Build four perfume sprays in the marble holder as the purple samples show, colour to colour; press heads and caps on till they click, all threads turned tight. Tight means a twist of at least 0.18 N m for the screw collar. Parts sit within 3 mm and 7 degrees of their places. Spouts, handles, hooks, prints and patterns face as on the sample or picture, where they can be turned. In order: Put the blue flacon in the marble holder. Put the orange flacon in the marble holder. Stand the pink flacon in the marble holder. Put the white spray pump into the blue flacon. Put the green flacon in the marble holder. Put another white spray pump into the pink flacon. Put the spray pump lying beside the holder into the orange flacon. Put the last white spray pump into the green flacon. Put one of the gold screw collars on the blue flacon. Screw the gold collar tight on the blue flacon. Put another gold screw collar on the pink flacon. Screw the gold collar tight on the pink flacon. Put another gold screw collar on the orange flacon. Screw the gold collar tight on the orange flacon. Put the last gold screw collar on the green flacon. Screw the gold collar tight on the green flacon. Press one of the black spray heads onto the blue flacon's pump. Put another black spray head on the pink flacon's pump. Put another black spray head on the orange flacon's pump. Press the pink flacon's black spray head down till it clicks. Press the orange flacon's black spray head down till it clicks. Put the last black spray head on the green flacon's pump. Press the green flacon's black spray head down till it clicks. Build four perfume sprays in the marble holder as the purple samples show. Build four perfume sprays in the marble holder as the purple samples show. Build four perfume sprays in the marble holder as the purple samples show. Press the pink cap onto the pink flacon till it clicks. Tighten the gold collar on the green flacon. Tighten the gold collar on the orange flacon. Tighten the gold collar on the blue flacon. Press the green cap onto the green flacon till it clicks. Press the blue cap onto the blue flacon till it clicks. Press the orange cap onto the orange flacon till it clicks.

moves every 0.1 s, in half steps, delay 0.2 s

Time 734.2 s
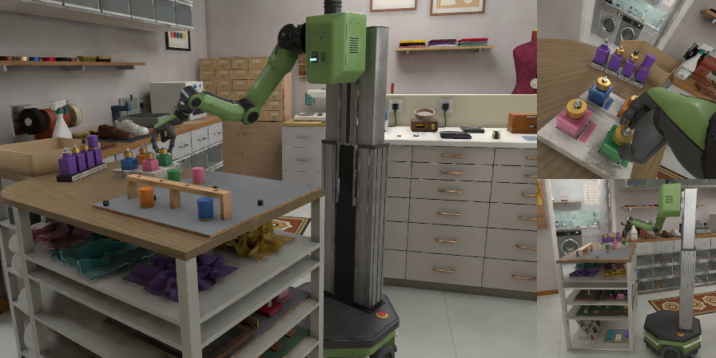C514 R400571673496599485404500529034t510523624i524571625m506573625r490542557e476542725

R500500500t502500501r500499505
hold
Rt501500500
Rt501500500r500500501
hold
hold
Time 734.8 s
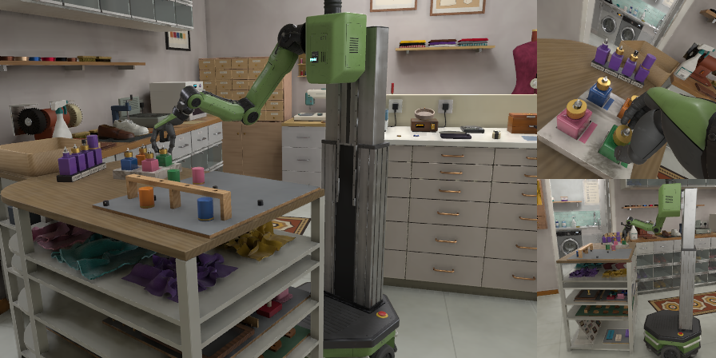C514 R400571672495599485404500529037t515521624i524573625m506572625r490541566e476542725

R500484500t500501500i500499500
R500466500502502501500t501509498i500495499m500496499r500500499
R500448497502504501500t500503500i500497500m500497500r501500500
R501442498502504501500t500507499i500497500m500497500
R500442500t501517496i499491498m500492498r500500498
R500450500502502501500t500503500i500498500m500498500r499500500
R500468500t500493502i500502501m500502501r500500501
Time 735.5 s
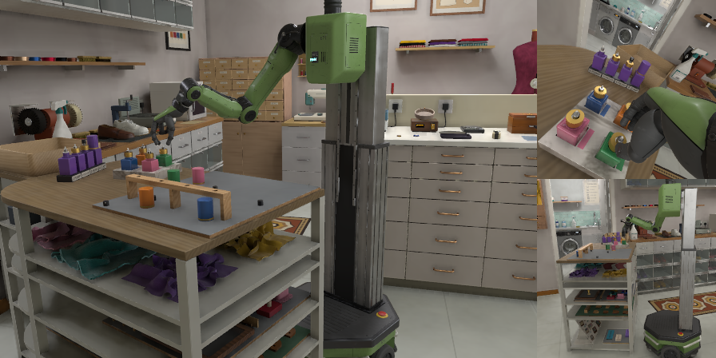C514 R400563672494599486405499531028t515526624i524569625m506569625r490541566e473540724

Ri501505501
R502500501501500498500
hold
hold
hold
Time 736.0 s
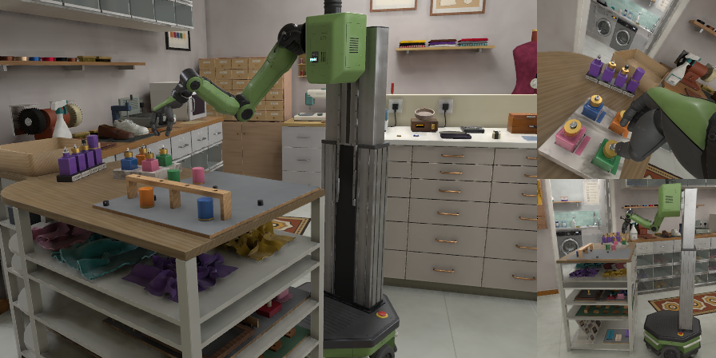C514 R400556672494599487405498532028t515526625i524568625m506569625r490541566e471538723

B500500509
B500500524
R500500497 B500500542
R501500496 B500500556
R501498496 B500500567
R502498497 B500500573
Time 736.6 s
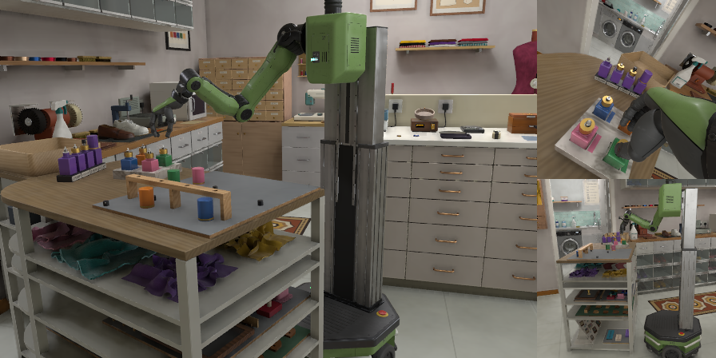C514 R402556663495599487403498526028t515525625i524569625m506569625r490541566e469538717

B500500572
B500500567
B500500558
B500500544
R499500502 B500500528
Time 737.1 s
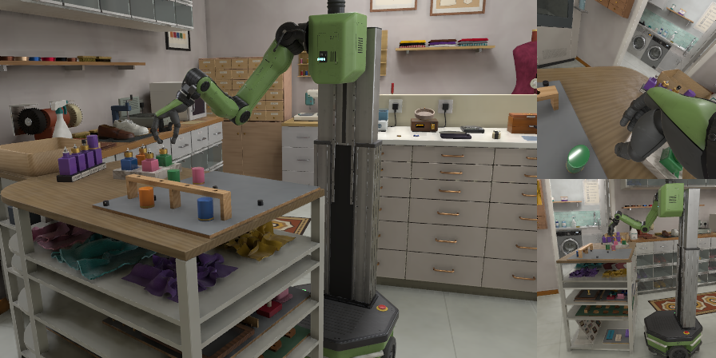C514 R416556623498599486400499502028t515525625i524569625m506569625r490541566e468538693

hold
R499500504
hold
hold
hold
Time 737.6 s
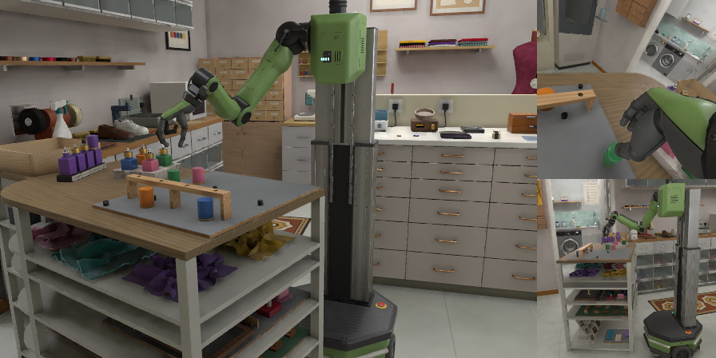C514 R423556610499599486400498493028t515525625i524569625m506569625r490541566e469538684

R509506494502494501500
R520514489504486501500
R531522483507476500500
R539528479507470500500
R546532476506466502500
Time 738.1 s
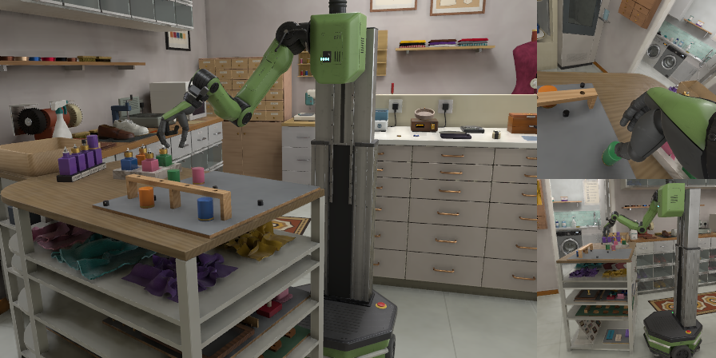C514 R424557610500599487401498488028t515525625i524569625m506569625r490541566e470539684

R550534477506464502500
R553536476508462503500
R555536477508462503500
R554538479508464503500
R553538481506466502500
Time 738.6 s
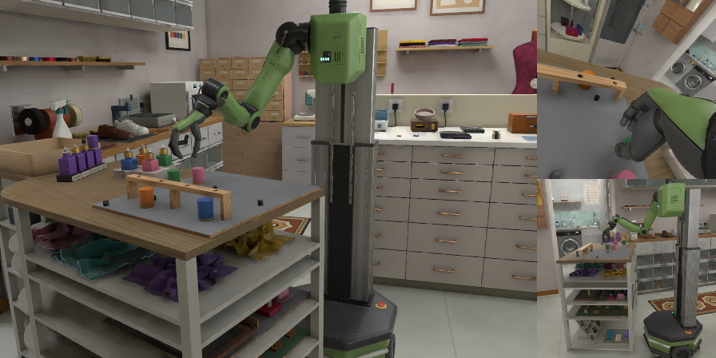C514 R436565605501600494408499460028t515525625i524569625m506569625r490541566e478545684

R549538483505468503500
R546538486503472502500
R540536489503476502500
R533532491503480502500
R526526494500484503500
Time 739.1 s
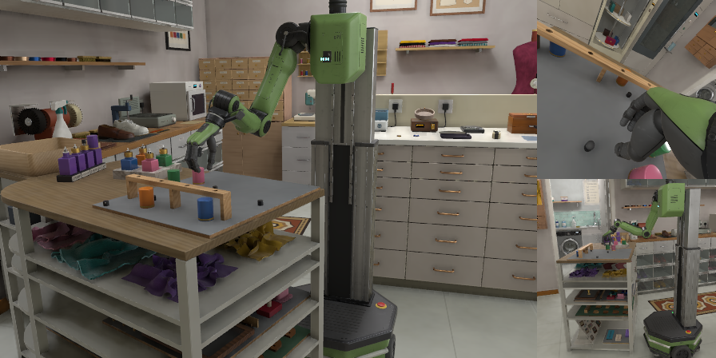C514 R448574601500600499424499435028t515525625i524569625m506569625r490541566e488550684

R521520495500488503500
R511510498
R506504499500498500500
hold
hold
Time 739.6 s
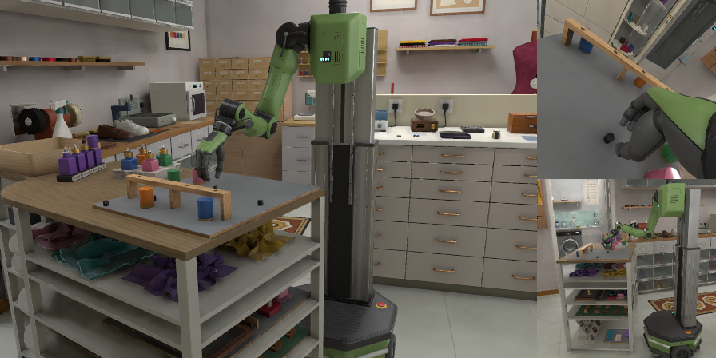C514 R454580599498600501434499425028t515525625i524569625m506569625r490541566e493552685

R500500500
hold
R498500499
hold
hold
R501500498
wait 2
R507510497501498498500
R512520494500498497500
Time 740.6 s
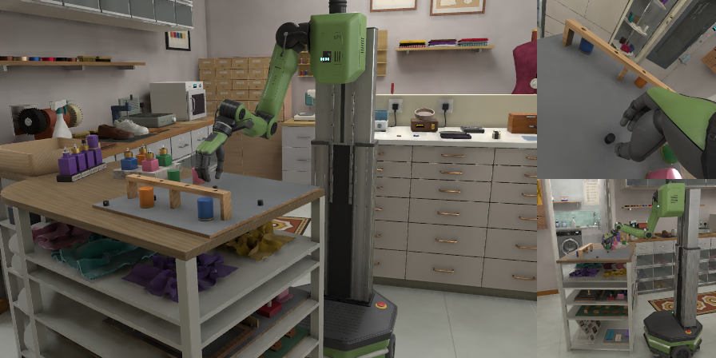C514 R454581599498600500434499425028t515525625i524569625m506569625r490541566e493552685

R512526494500498497500
R509524494498498499500
R505520496
R504518498
R501510498500500500500
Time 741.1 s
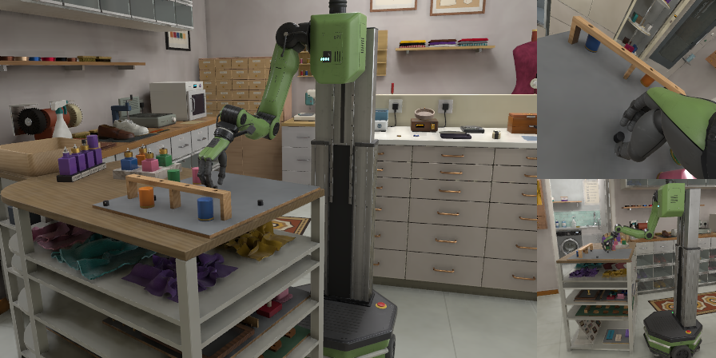C514 R456586597500600500435500424028t515525625i524569625m506569625r490541566e495552685

hold
R500498500500500500500
hold
Rt500506500i500496500m500496500
R500500500t500507500m500495500
Rt500506500i500495500m500495500
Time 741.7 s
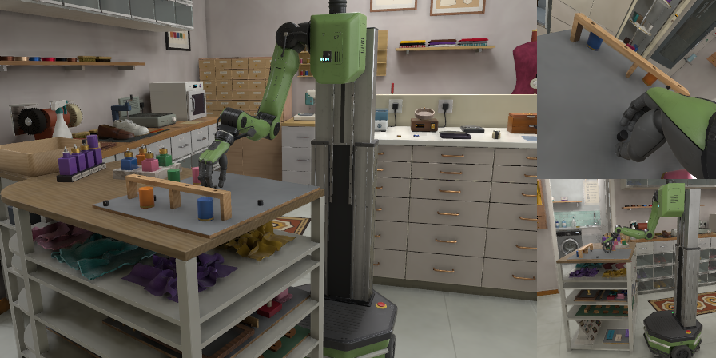C514 R457587597500600500435500424028t515526625i524568625m506569625r490541566e496553685

Rt500505500i500495500m500495500
Rt500505500i500495500m500495500
Rt500505500i500495500m500495500
Rt500505500i500495500m500495500
Rt500505498i499498499m500498499
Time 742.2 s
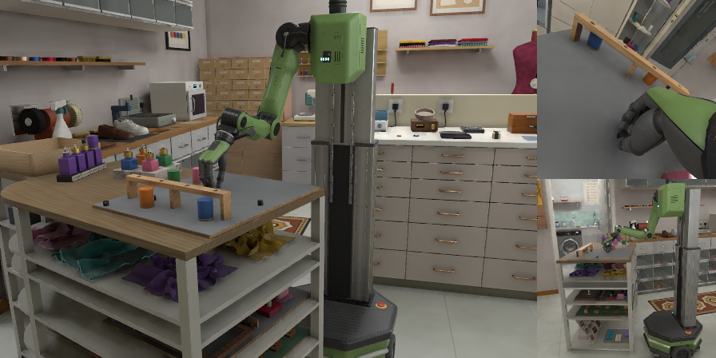C514 R457587597500600500435500424011t515535625i524561625m506560625r490541566e496553685

Rt501515494i498494497m499494496r500500498
Rt502525489i498490495m499490494r500500497
Rt503526488i498487495m499488494
Rt503524489r500500497
Rr500500497
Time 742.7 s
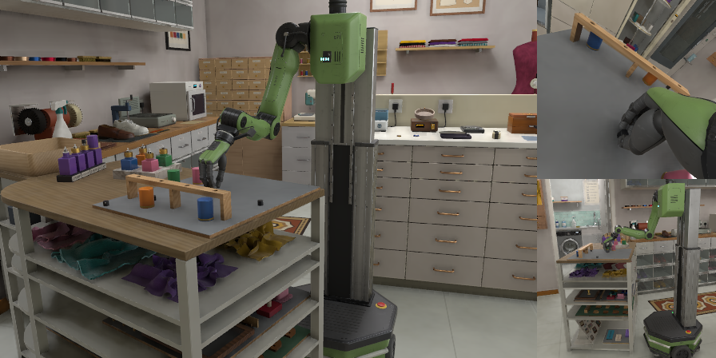C514 R457587597500600500435500424006t515538624i524560625m506558624r490541564e496553685

Ri497486495
Rt502522491r500500497
Rr500497501
hold
Rt502523490
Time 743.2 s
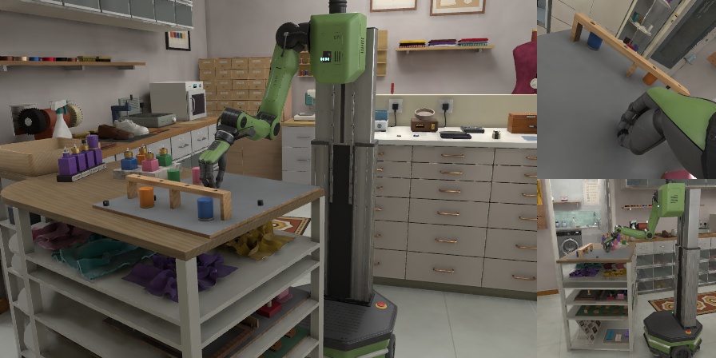C514 R457587597500600500435500424005t516539623i525559625m505558624r490540559e496553685

Rr500498502
Rr500498502
Rr500498502
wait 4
R500490500
R500480500
R500470500500502500500
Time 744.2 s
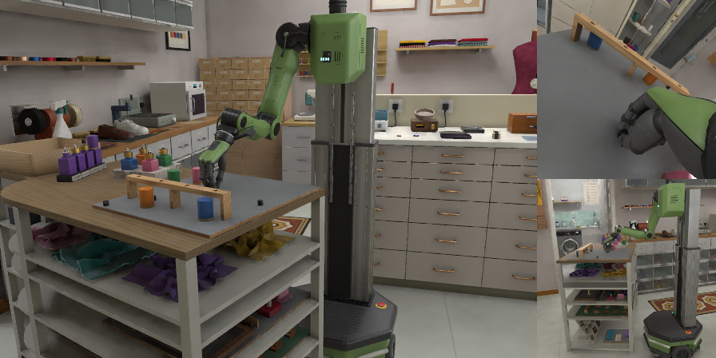C514 R457587597500600500435500424005t515539624i525559625m505558624r490535564e496553685

R500468500
R500478500
hold
hold
R500500500
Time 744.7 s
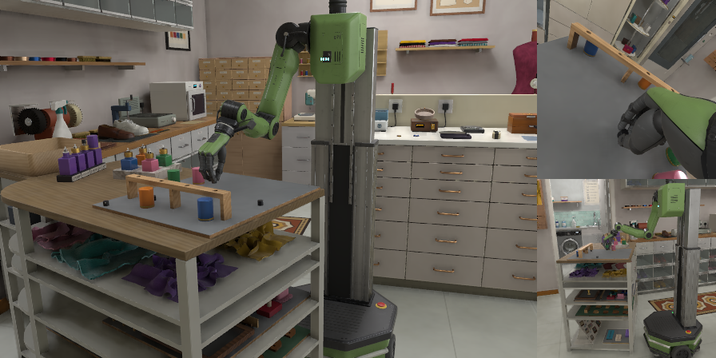C514 R457581597500600500434500425005t515539624i525559625m505558624r490535564e495552684

B500500501
B500500508
B500500517
B500500521
B500500514
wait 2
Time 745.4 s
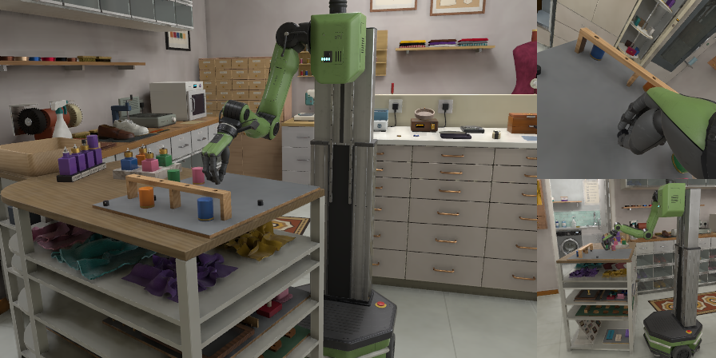C514 R460581593500600500437500422005t515539624i525559625m505558624r490535564e495552681

hold
R484496501500506500500 B500500500
R464494502503514500500
R439488506503522500500
R423484509503530500500
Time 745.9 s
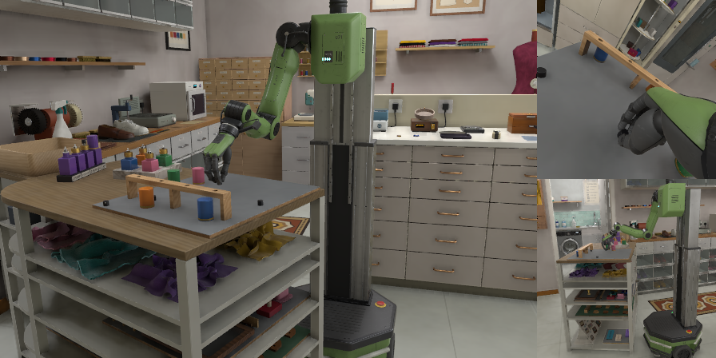C514 R460581593500600500437500422005t515539624i525559625m505558624r490535564e495552680

R411480516503534500500
R403478520503538500500
R403476527502540501500
R402476532502540501500
R406476540502540501500
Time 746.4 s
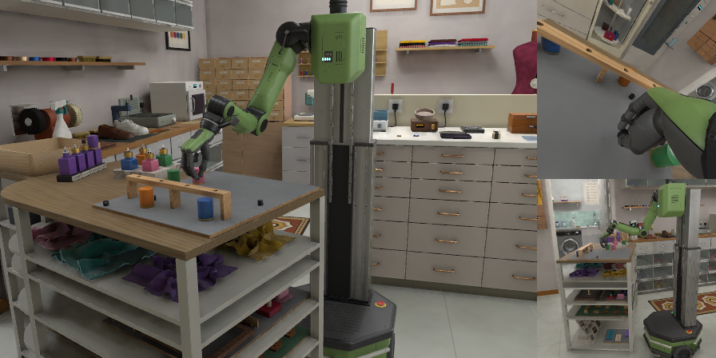C514 R441577595501600503419502441005t515539624i525559625m505558624r490535564e483546677

R409476544502540501500
R414478547502540501500
R417478549502540501500
R421478554502540501500
R423478558500540503500
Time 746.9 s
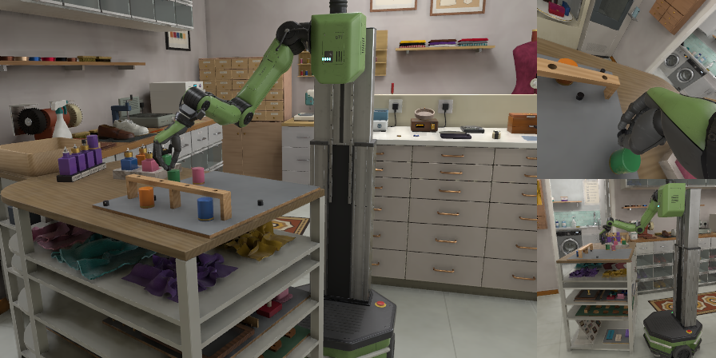C514 R418571605502600503404502473005t515539624i525559625m505558624r490535564e470538677

R428480562500540503500
R432480562500540503500
R438480564500540503500
R440480565502540504500
R445480569502540504500
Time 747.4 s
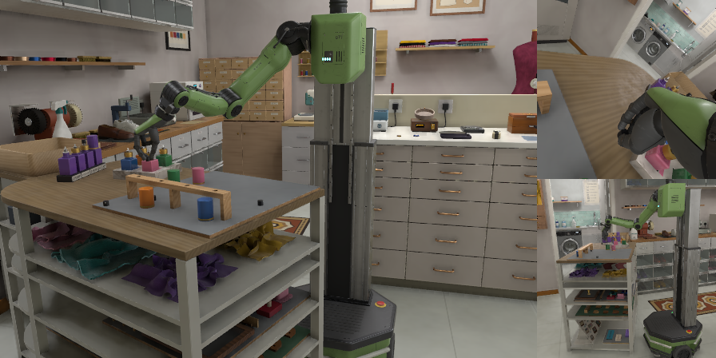C514 R399567619501600504400501509005t515539624i525559625m505558624r490535564e461530679

R448480571502540504500
R452482569501540506500
R455482571501540506500
R462486569501540506500
R466486566501538506500
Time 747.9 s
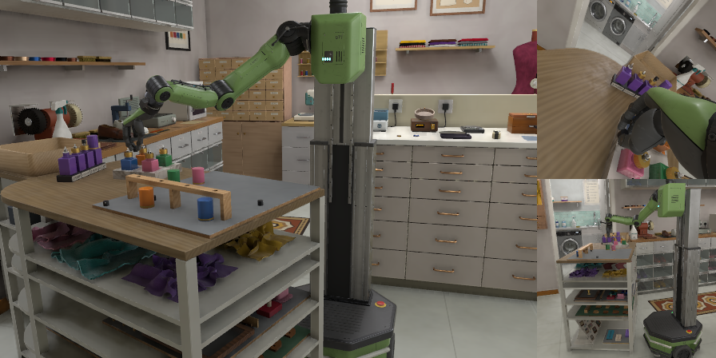C514 R384562636499600504410498543005t515539624i525559625m505558624r490535564e454522681

R470492560501532506500
R475496553499528504500
R482500546500526503500
R487500540500522503500
R490502532500516503500
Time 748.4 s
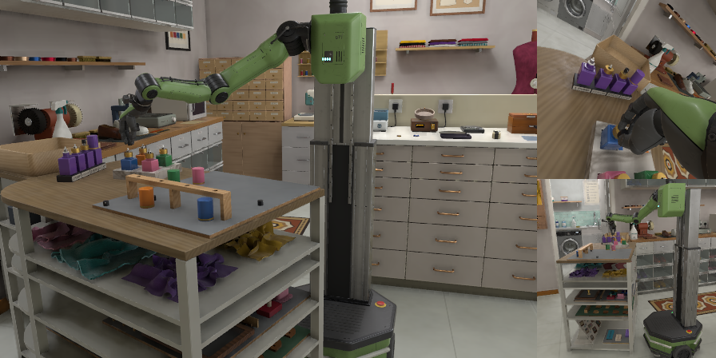C514 R376559651497600505428494569005t515539624i525559625m505558624r490535564e449517684

R493502524500512503500
R498502513
hold
hold
R500498500
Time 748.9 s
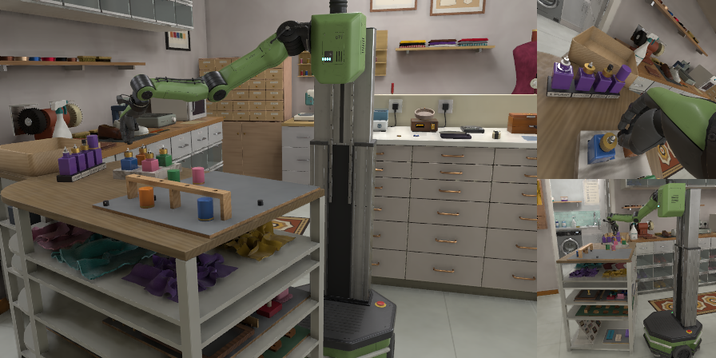C514 R373560659495600505438493578005t515539624i525559625m505558624r490535564e448515685

R500500500
R496504495497500500500
R492508490494500501500
R494510491
R498508496
R501506498499498502500
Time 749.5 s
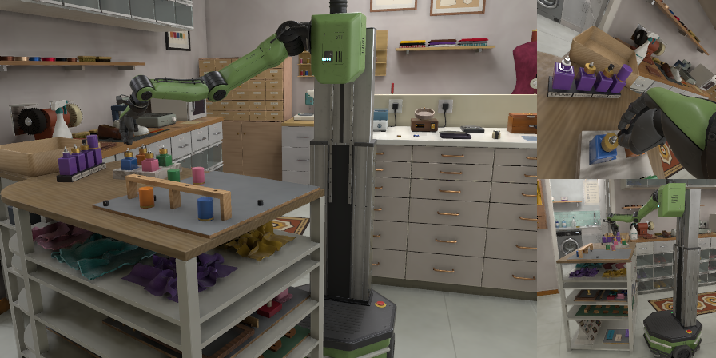C514 R372561658495600504438494578005t515539624i525559625m505558624r490535564e448515684

R500504500
hold
hold
hold
R500502500
